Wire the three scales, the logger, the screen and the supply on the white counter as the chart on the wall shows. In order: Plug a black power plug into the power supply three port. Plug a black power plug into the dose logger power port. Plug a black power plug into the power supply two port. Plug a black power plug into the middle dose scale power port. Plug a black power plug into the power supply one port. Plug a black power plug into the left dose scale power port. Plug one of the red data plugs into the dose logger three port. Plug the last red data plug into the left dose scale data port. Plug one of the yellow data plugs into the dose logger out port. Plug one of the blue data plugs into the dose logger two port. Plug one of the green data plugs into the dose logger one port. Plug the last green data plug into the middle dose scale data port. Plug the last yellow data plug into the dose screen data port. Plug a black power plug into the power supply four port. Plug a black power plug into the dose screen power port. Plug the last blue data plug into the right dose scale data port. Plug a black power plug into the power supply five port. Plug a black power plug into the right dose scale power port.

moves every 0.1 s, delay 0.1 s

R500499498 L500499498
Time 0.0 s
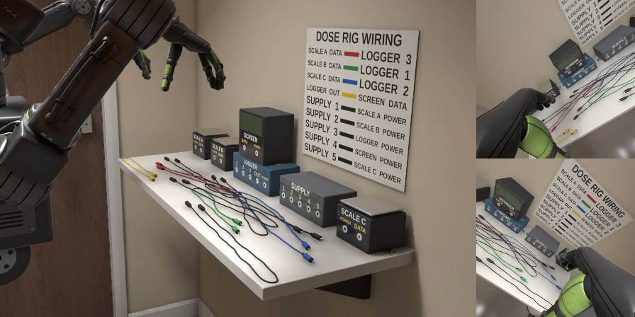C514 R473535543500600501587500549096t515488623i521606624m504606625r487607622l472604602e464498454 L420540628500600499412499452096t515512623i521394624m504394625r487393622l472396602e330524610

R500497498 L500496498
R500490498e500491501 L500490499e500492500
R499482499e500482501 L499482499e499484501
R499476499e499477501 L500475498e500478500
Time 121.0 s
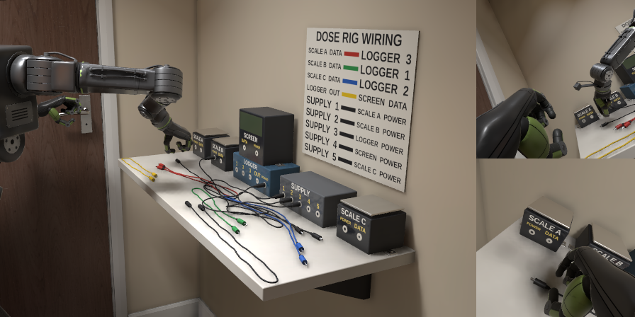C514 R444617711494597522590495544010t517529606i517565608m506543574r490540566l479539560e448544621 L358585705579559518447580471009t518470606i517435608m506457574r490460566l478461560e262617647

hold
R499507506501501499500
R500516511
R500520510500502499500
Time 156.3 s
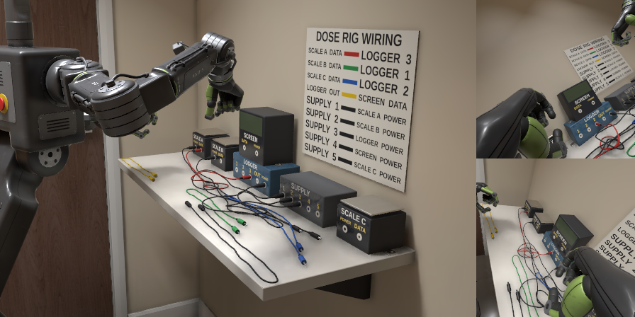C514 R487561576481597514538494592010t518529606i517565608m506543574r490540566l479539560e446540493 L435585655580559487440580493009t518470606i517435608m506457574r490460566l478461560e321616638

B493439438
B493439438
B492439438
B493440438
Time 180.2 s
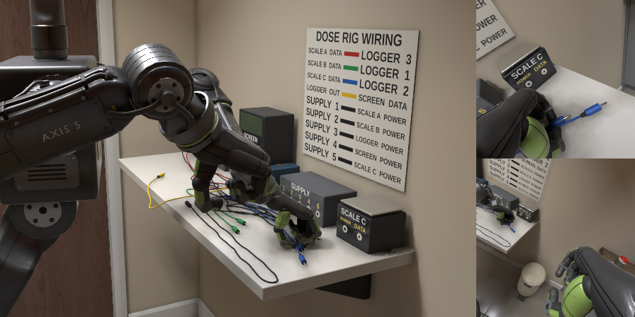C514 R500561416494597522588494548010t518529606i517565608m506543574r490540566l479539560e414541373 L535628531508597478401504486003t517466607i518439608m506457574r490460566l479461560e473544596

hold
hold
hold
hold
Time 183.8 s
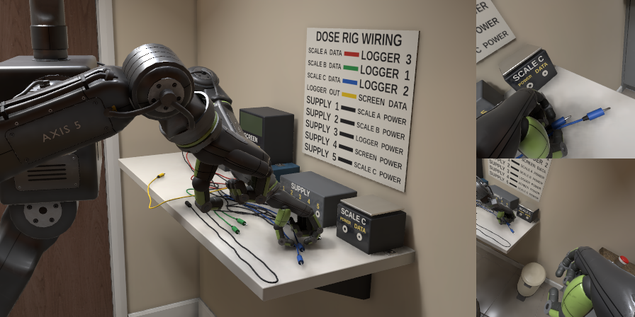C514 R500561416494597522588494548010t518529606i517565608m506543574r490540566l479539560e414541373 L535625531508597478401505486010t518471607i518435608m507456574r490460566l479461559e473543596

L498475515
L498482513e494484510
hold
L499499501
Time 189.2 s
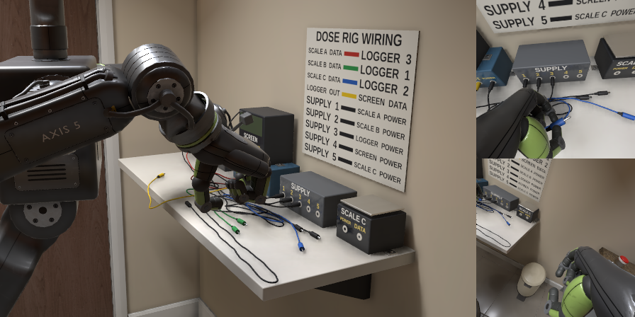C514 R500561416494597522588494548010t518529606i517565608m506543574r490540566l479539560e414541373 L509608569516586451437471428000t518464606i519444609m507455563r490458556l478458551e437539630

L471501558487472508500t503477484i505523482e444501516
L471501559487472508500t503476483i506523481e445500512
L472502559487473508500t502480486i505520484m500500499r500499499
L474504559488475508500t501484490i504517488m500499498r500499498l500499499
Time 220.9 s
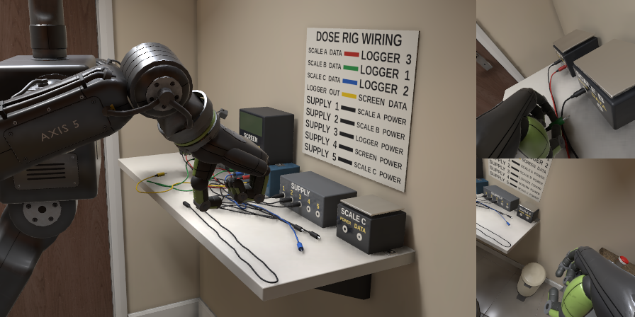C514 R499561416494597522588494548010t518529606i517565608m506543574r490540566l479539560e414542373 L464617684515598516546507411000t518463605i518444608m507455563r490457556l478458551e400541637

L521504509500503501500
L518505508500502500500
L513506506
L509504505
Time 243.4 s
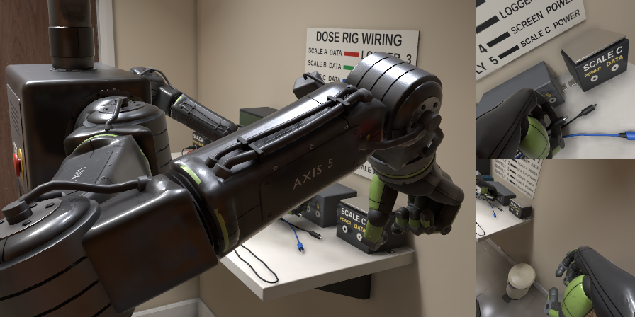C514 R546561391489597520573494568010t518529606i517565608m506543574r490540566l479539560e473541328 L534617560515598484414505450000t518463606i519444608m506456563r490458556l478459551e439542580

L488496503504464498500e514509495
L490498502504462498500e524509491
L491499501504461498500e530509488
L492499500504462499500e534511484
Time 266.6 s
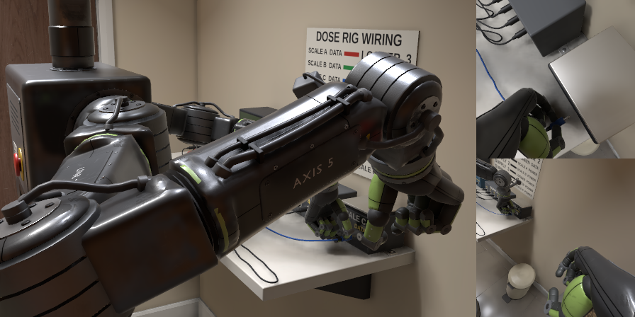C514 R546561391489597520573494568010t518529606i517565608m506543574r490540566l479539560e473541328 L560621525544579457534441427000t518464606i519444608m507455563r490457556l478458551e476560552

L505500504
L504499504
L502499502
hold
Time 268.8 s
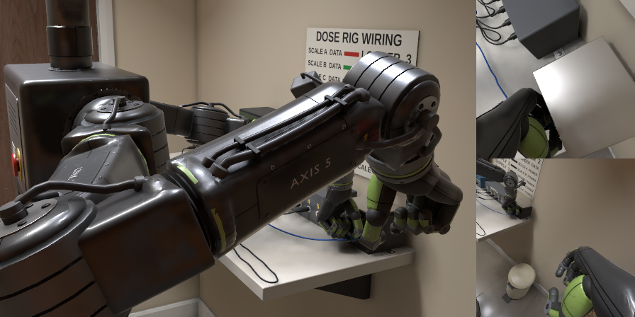C514 R545561391489597520573494568010t518529606i517565608m506543574r490540566l479539560e473541328 L566621528544580459543441432000t514463605i518443609m507455563r490457556l478458551e483559543

hold
hold
R504505515500501500500 L499498500t503488493i503514492
R508511530500503500500 L496499499t499500500i500501500e498497505
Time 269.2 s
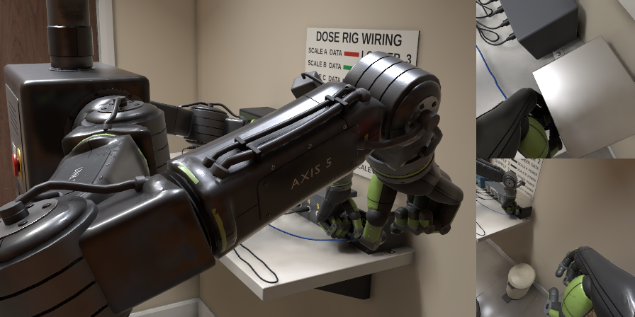C514 R546561391489597520573494568010t518529606i517565608m506543574r490540566l479539560e473541328 L566621528544580459543441431000t515463605i518443609m507455563r490457556l478458551e482559544

R512516544500504500500 L496499499500501500500t499502500i500498500
R513519551500506500500 Lt499504500i500496500
R511522555500508500500 Lt500508501i499492499m500501503r500501502l500501501
R508523555500508500500 L496498499t502509502i499492499m500501506r500503503l501503503
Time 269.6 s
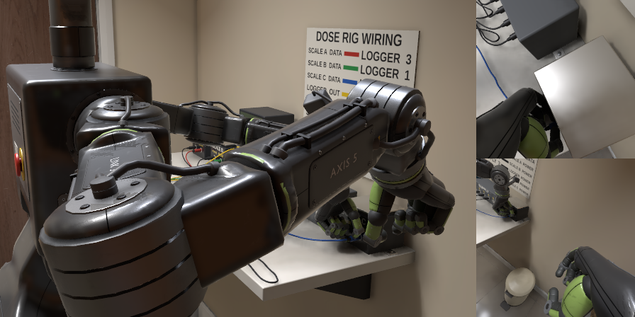C514 R551569411490597521578495563010t518529606i517565608m506543574r490540566l479539560e485538329 L566621527544580459542441431003t515466606i518440609m507455563r490457556l478458551e481558546

R503523556500509499500 L488489496t502504500i499495499r500502506l500501504
R497524556500510499500 L478479491501501499500t502500500i500499500m499500506r500501504l500501503
R491526556500510499500 L465470487504507498500i500501500m499500506r500500503l500499504
R486527555500510500500 L457465486508515498500t501499500r500500502l501501505
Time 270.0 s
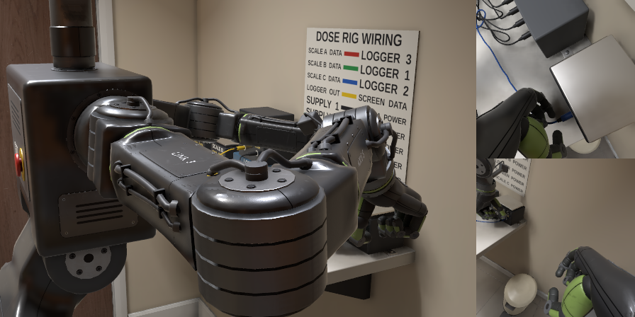C514 R552581435493597522585495552010t518529606i517565608m506543574r490540566l479539560e506537337 L559615524544580459540442429011t517472607i517434608m506456570r490459561l478460555e478557550

R485526554500510500500e557513546 L458459492513524497500m500500503r500500502l501501504e482475527
R486526553500510499500e555515557 L465453500518532496500r500500502
R487526553500509499500e549519564 L471452505520536496500r500500502
R487526553500509500500 L474454506521536496500r500500502
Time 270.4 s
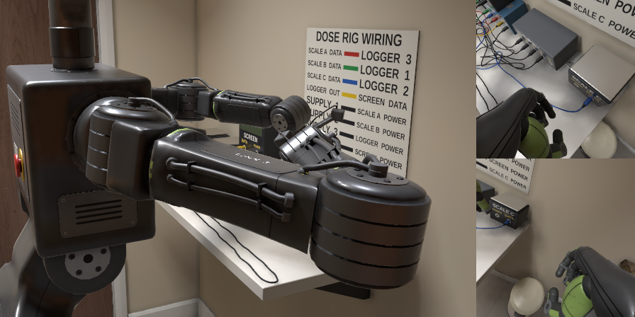C514 R546593459496597523592495539010t518529606i517565608m506543574r490540566l479539560e530543357 L542597522533587462505459409010t517471607i517435608m506457574r490460564l479461559e470548562

R487525554500508500500 L476454506521536495500r500500502
R488525552500506499500 L475454506520536496500
R489520544500505499500 L473450506520535496500
R491514531 L472450506519532496500
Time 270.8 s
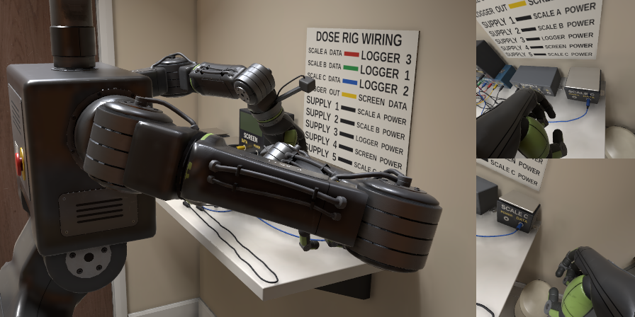C514 R541604481498597523596495529010t518529606i517565608m506543574r490540566l479539560e544554387 L532578525521595476453488412010t517471606i517435608m506457574r490460566l479461559e460534570

R495507516500501500500e503505521 L476457505514525497500e471476513
R498501504 L482468503509516498500
L491482501504508499500
R500499499 L498494499501503500500
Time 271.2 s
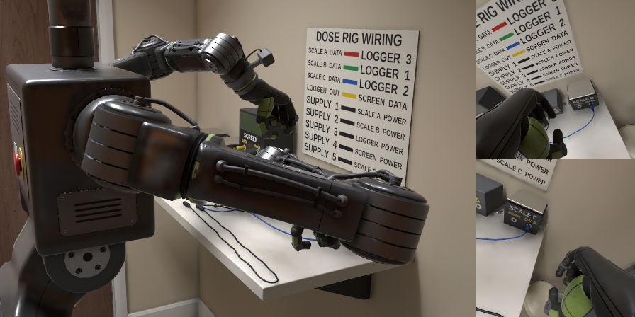C514 R539607488499597523596495527010t518529606i517565608m506543574r490540566l479539560e545558398 L522562527520597488428506431010t517471606i517435608m506457574r490460566l479461559e448524575

L500499499
hold
hold
hold
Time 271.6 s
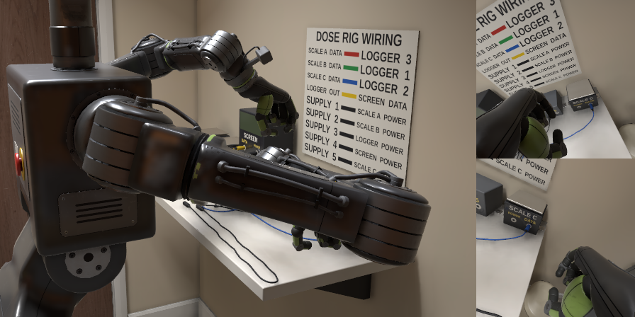C514 R539607488498597523596495527010t518529606i517565608m506543574r490540566l479539560e545558398 L523561527519597487427506432010t517471606i517435608m506457574r490460566l479461559e447524576

R498499498
L499499498
R499499498
hold
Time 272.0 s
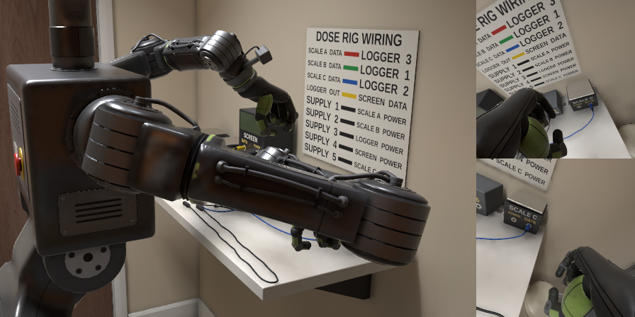C514 R539607487499597523596495527010t518529606i517565608m506543574r490540566l479539560e545558398 L522561527519597487427506432010t517471606i517435608m506457574r490460566l479461559e447524576

hold
hold
B500502501
B500508503
B500516506
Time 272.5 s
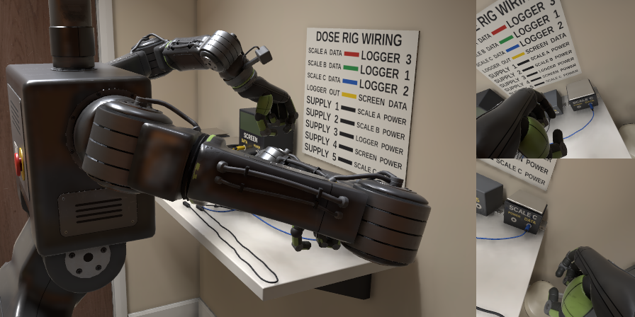C514 R539607488498597523596495528010t518529606i517565608m506543574r490540566l479539560e545558398 L522561527519597487427506432010t517471606i517435608m506457574r490460566l479461559e447523576

B500525509
B500533512
B500540515
B499546518
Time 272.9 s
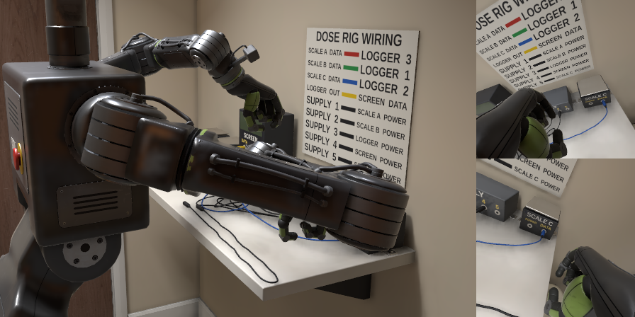C514 R532607501498597523595495530010t518529606i517565608m506543574r490540566l479539560e541558410 L514561540520597488429506430010t517471606i517435608m506457574r490460566l479461559e438524585

B499552520
B499556521
B499559522
B499562524
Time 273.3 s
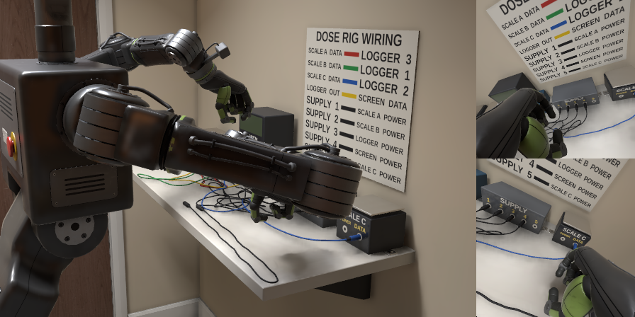C514 R517607527496597523593495536010t518529606i517565608m506543574r490540566l479539560e533558435 L497561565520597489433506426010t517471606i517435608m506457574r490460566l479461559e420523604

B499564524
B499563524
B499562523
B499559523
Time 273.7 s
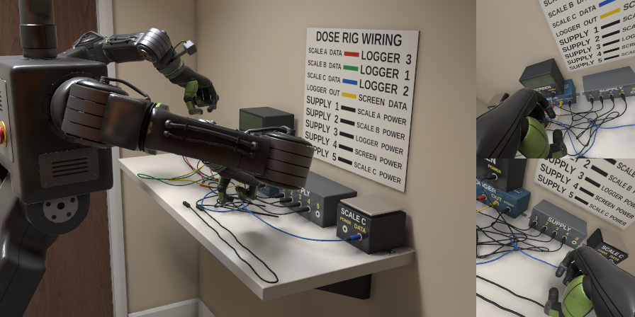C514 R497607557495597522590495543010t518529606i517565608m506543574r490540566l479539560e520558466 L474561594521597491439506421010t517471606i517435608m506457574r490460566l479461559e395523627

B499556521
B499551519
B500546517
B500539515
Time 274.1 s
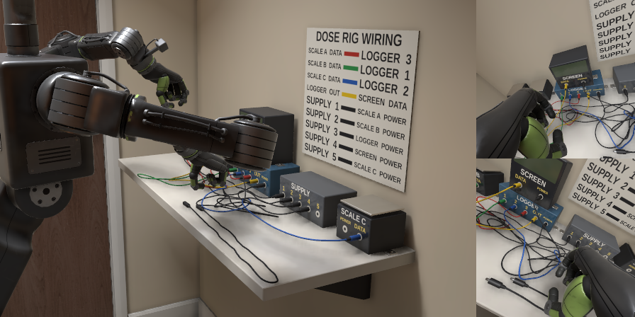C514 R478607582494597522587495548010t518529606i517565608m506543574r490540566l479539560e506558493 L453561617522597492444506417010t517471606i517435608m506457574r490460566l479461559e372523645

B500532513
B500525510
B500516506
B500508502
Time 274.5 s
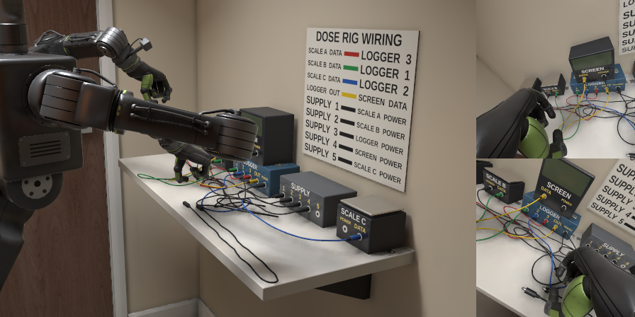C514 R468607595493597521586495552010t518529606i517565608m506543574r490540566l479539560e498558509 L441561629522597493447506415010t517471606i517435608m506457574r490460566l479461559e357523655

hold
R501499498
hold
hold
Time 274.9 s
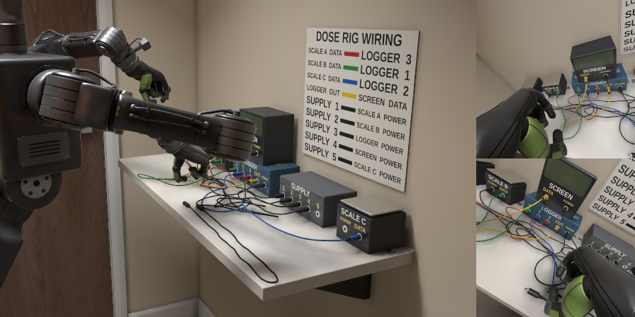C514 R467607595492597522586495552010t518529606i517565608m506543574r490540566l479539560e496558511 L441561629522597493447506415010t517471606i517435608m506457574r490460566l479461559e356523657

hold
hold
hold
hold
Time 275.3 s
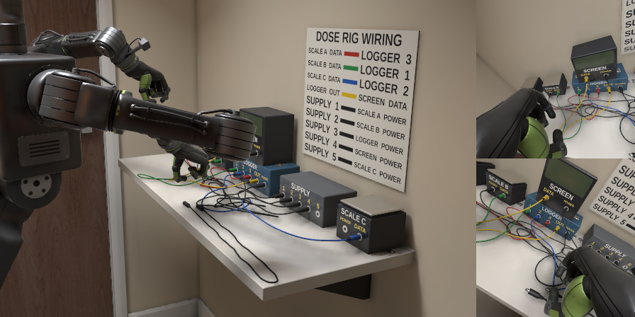C514 R467607596493597522586495552010t518529606i517565608m506543574r490540566l479539560e496558511 L441561630522597493447506415010t517471606i517435608m506457574r490460566l479461559e355523657

R501509497
R502520496
R501523497
R500520498
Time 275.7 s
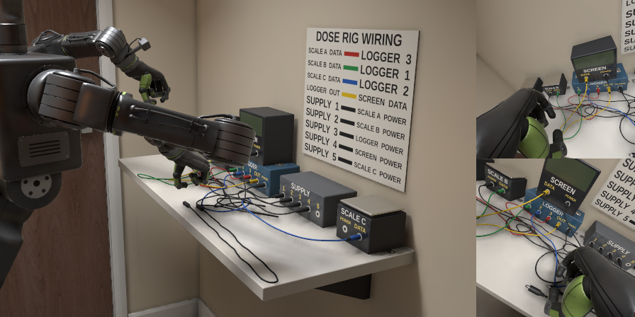C514 R468613595493597521585495552010t518529606i517565608m506543574r490540566l479539560e496560510 L441561630522597493447506415010t517471606i517435608m506457574r490460566l479461559e355524657

R500512499
hold
hold
hold
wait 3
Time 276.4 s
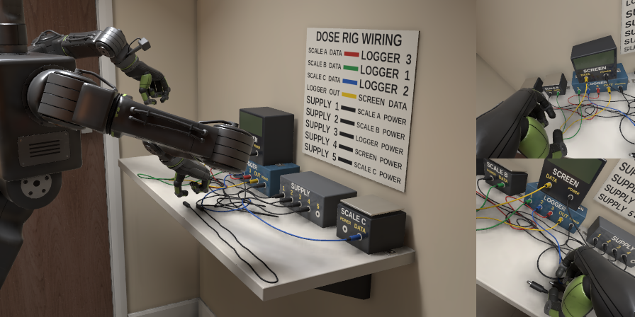C514 R468617595493597522586495552010t518529606i517565608m506543574r490540566l479539560e495563509 L441561630522597493447506415010t517471606i517435608m506457574r490460566l479461559e355523657

hold
R496507505500501500500
R492515510e495509515
R492520509e494510514
R494519506501500499500e494511508
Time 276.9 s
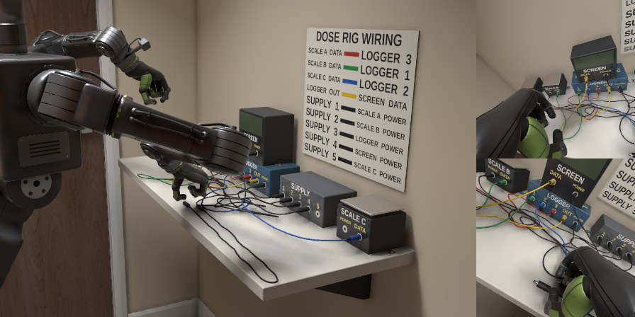C514 R466622598493597522586495551010t518529606i517565608m506543574r490540566l479539560e494565512 L441561630522597493447506415010t517471606i517435608m506457574r490460566l479461559e355524657

R497516502e496508504
R499510500e498505501
hold
R499502499
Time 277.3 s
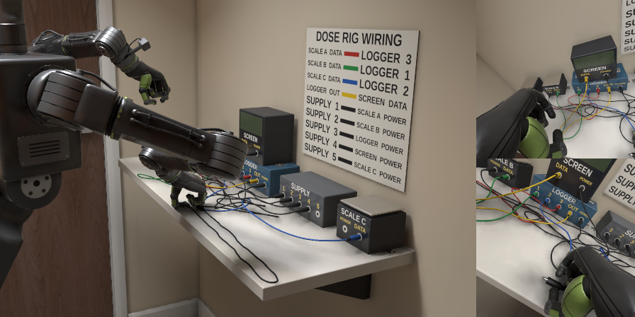C514 R465627599493597523586494551009t518530605i517565608m506543574r490540566l479539560e492569514 L441561630522597493447506415010t517471606i517435608m506457574r490460566l479461559e355524657

R500502499
hold
R500501499t500504502i501495500
R500499499t500504501
R500497499i501495500
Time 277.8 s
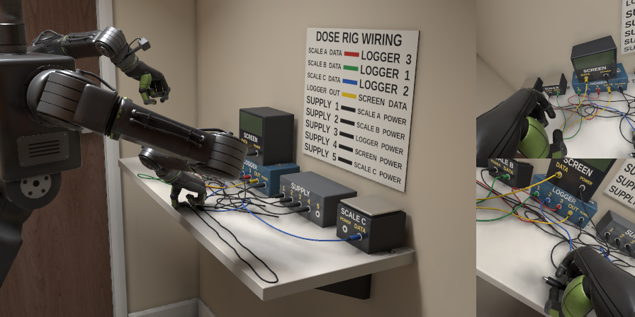C514 R465627599493597522586494551007t518531606i518563608m506543574r490540566l479539560e492569514 L441561630522597493447506415010t517471606i517435608m506457574r490460566l479461559e355524657

R500497499t500502500i500495500
Ri500495500
Rt500502500i500495500
Rt500503498i501495497m500500499
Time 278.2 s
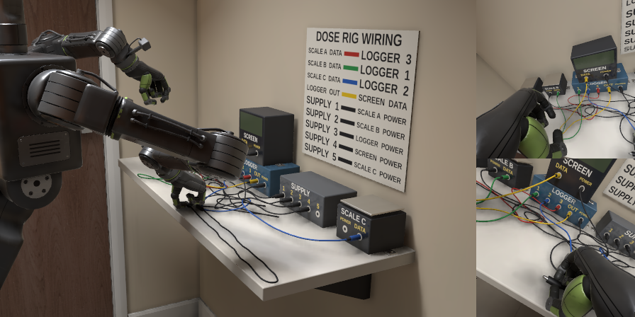C514 R465627599493597522586494551002t518534606i518557609m506543574r490540566l479539560e492569514 L441561630522597493447506415010t517471606i517435608m506457574r490460566l479461559e355524657

Rt502514492i503486491m500500497r500501498l500501498
Rt503523485i505479484r500500497l501500497
Rt504525483i506477482m500500497
Rm500500497r500500497l501501497
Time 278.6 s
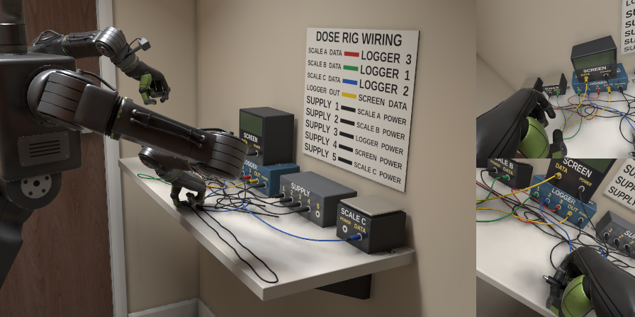C514 R465627599493597522586494551000t518536606i519556608m506543572r490540564l479539557e492569514 L441561630522597493447506415010t517471606i517435608m506457574r490460566l479461559e355523657

Ri505477482m500500497r500500497l501500498
Rt503524483m500500497l500500498
R500496499500501500500i506476481m500500497r500500497l500500498
R500483499500502501500
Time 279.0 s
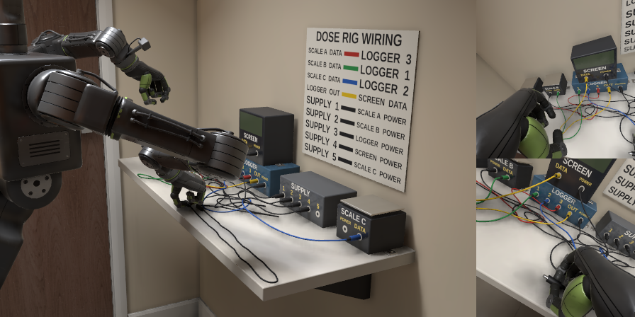C514 R465627599493597522586494551000t518536606i519556608m507543568r490540561l479539555e492569514 L441561630522597493447506415010t517471606i517435608m506457574r490460566l479461559e355523657

R503469497500504502500t503524483m500500497r500501497l500501498
R516463487501512504500
R530464476502521507500e509482477
R539475466503529510500m500501498r499501499l500501498e508485467
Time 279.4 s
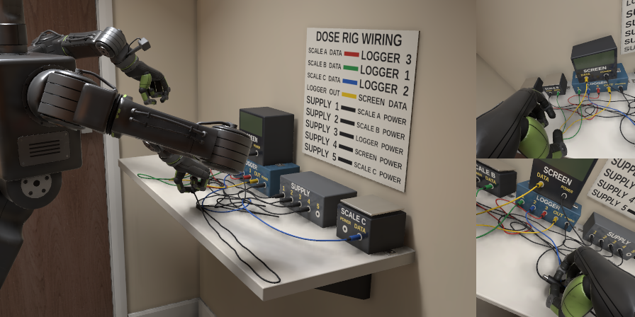C514 R470614596492597524592498539000t519536606i519556608m507543565r490541558l479540553e494565512 L441561630522597493447506415010t517471606i517435608m506457574r490460566l479461559e355523657

R543486461503533512500e504491462
R543494457503536513500e501494461
R542497455503538513500m500501499r500501499e499494462
R540499456503538513500e497494465
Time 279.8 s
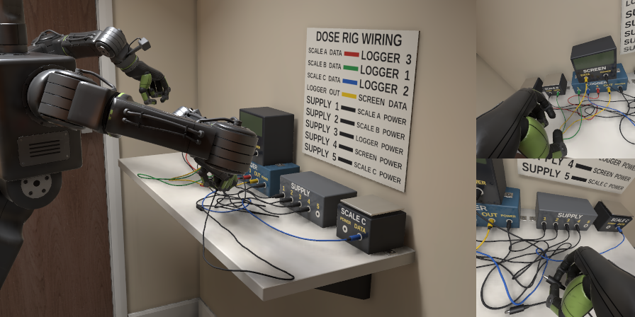C514 R489609579489593534598516489000t519536606i519556608m507545563r490542557l478541551e497560496 L441561630522597493447506415010t517471606i517435608m506457574r490460566l479461559e355523657

R542501458503539513500
R546504463503537513500
R549507468503535512500
R552509474502531510500
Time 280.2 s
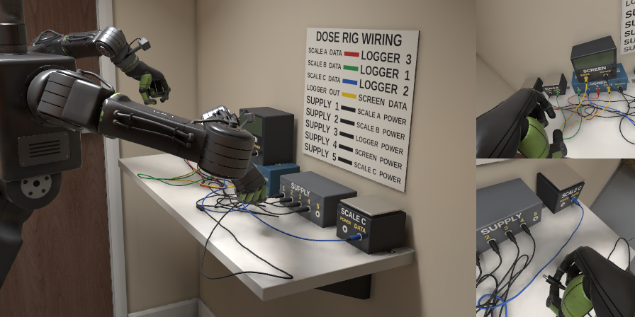C514 R509610562492590544572535440000t519536606i519556608m507545563r490542556l478541551e495557481 L441561629522597493447506415010t517471606i517435608m506457574r490460566l479461559e355524657

R551512480502526509500
R541514491501518506500
R528514500501509502500e503503514
R514508503500503500500
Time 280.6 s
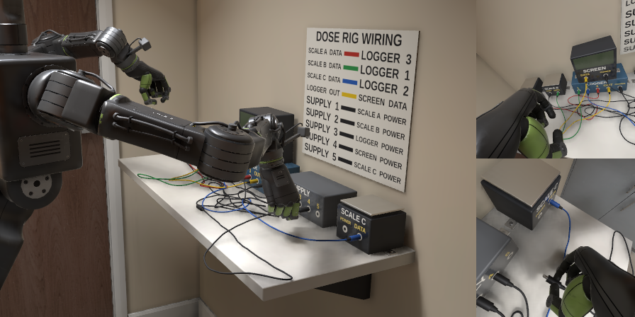C514 R529616556497588548543544421000t519536606i519556608m507545563r490542556l478541551e495558481 L441561629522597493447506415010t517471606i517435608m506457574r490460566l479461559e355524657

hold
hold
hold
hold
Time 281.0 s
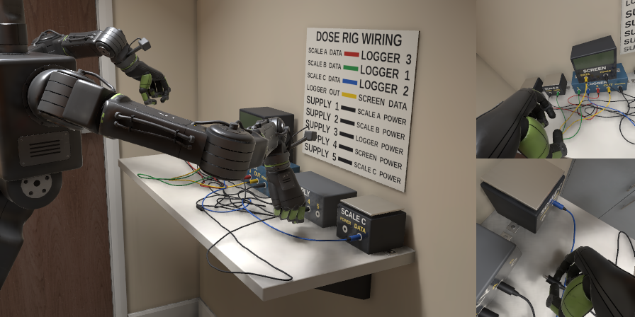C514 R532617557498588548542544421000t519536606i519556608m507545563r490542556l478541551e495558483 L441561629522597493447506415010t517471606i517435608m506457574r490460566l479461559e355523657

hold
hold
R498499501
hold
hold
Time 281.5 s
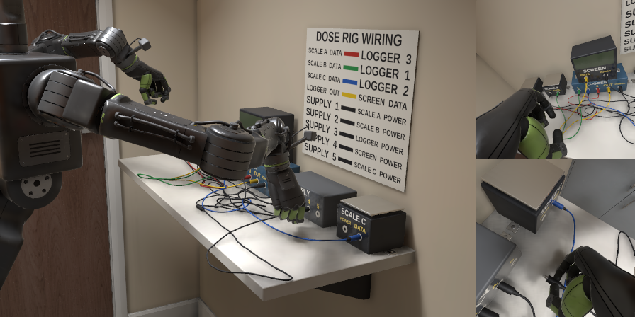C514 R532618557498588548542544421000t519536606i519556608m507545563r490542556l478541551e495558483 L441561630522597493447506415010t517471606i517435608m506457574r490460566l479461559e355523657

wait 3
R507500504500499499500
R515501508501497498500
R518501510501497498500
R517502510501498499500
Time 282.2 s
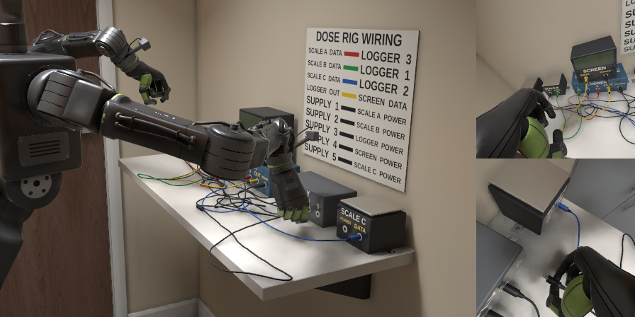C514 R535618559498588548545544422000t519536606i519556608m507545563r490542556l478541551e495559485 L441561629522597493447506415010t517471606i517435608m506457574r490460566l479461559e355523657

R514503509501499499500
R511504507
R508503504
R506502503
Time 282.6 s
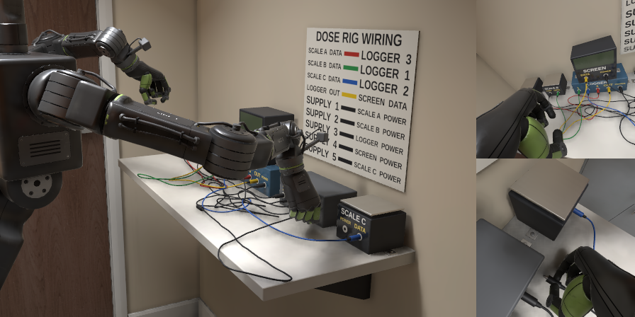C514 R542620563497587549546544423000t519536606i519556608m507545563r490542556l478541551e496560491 L441561630522597493447506415010t517471606i517435608m506457574r490460566l479461559e355523657

R505500503
R505498503
R505498504499503501500
R505498504498507502500
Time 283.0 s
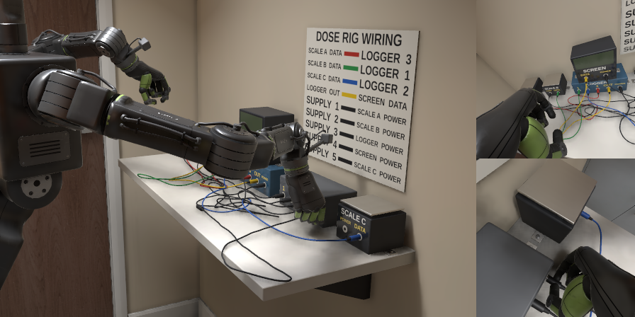C514 R544621564498587549547544423000t518536606i519556608m507545563r490542556l478541551e496561493 L441561629522597493447506415010t517471606i517435608m506457574r490460566l479461559e355523657

R506497505498509503500
R507498506498509504500
R508498506499508504500
R508497506499508503500
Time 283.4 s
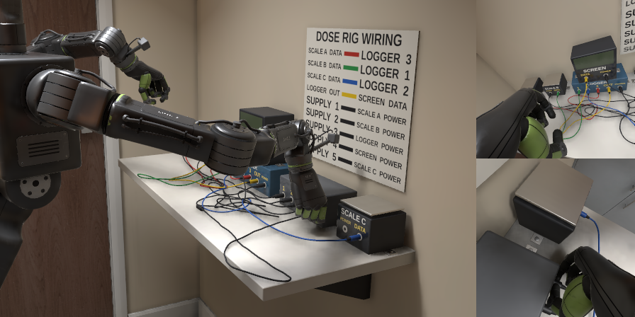C514 R546621566499589546535543417000t517537606i518556608m507545563r490542556l478541551e496561501 L440561629522597493447506415010t517471606i517435608m506457574r490460566l479461559e355523657

R508498506
R507498505501501499500
R504498503502495497500
R502499501503491495500
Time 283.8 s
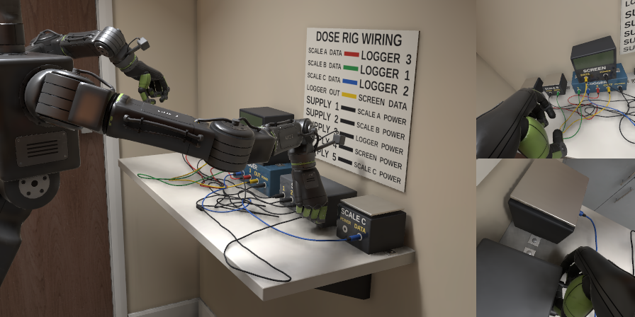C514 R547621566499589545528543414000t513537605i518556609m507545563r490542556l478541551e496561504 L440561629522597493447506415010t517471606i517435608m506457574r490460566l479461559e355524657

R501499501502493497500
R501499502501497499500
hold
hold
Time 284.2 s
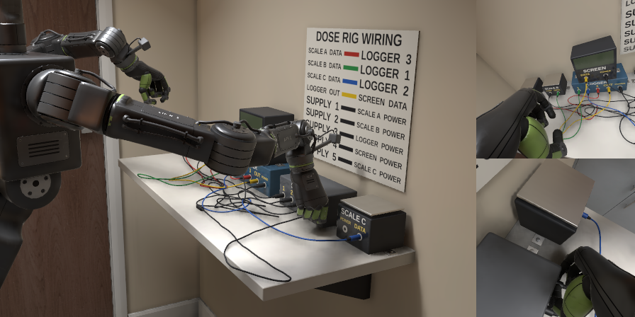C514 R547621566499588547537544418000t515537606i518556609m507545563r490542556l478541551e496561500 L441561629522597493447506415010t517471606i517435608m506457574r490460566l479461559e355524657

R499498500t503513493i503486492
R497497498t499500500i500499500
R497497498t500498500i500502500
Rt499496499i499504499
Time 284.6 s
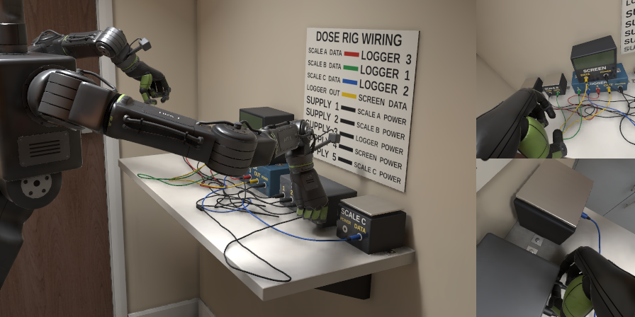C514 R547620565499588547537544418000t515536606i518557609m507545563r490542556l478541551e496561499 L441561630522597493447506415010t517471606i517435608m506457574r490460566l479461559e355524657

Rt500492501i499509499m500499503r500499502l500499501
R496496498t501491502i499508499m500499506r500497503l500498505
R488488494t502497500i499505499r500499506e501494489
R477481490500498499500t502500500i500500499m500500506r500499504e502490480
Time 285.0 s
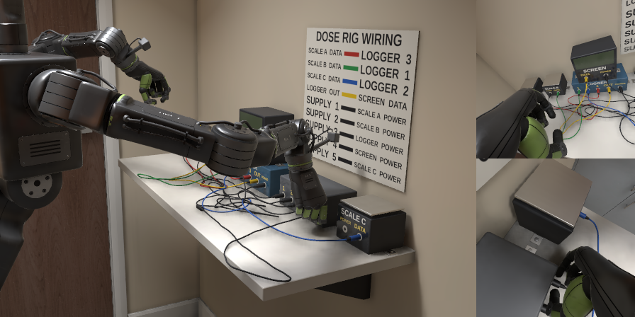C514 R545620565499588547538544418012t515528607i517565608m507544567r490540559l478540553e496561498 L441561630522597493447506415010t517471606i517435608m506457574r490460566l479461559e355523657

R462478488499492497500t502502499i500499500m500500505r500500503
R450480489498484495500m500499505r500500502l501500502
R446485500498473492500r500500502
R447490514497465489500r500500502
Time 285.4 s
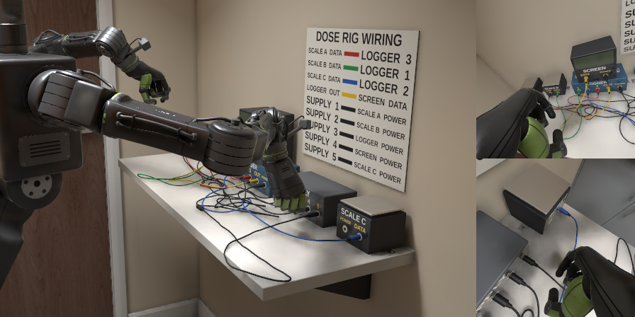C514 R528611560497589545554540426010t517529606i517565608m507543573r490540563l478539557e496557485 L441561629522597493447506415010t517471606i517435608m506457574r490460566l479461559e355523657

R451494523497461487500r500500502l500500502
R457496525497461487500r500500502
R459498524497461488500r500500502l500500502e501500506
R459499524497461487500e502499508
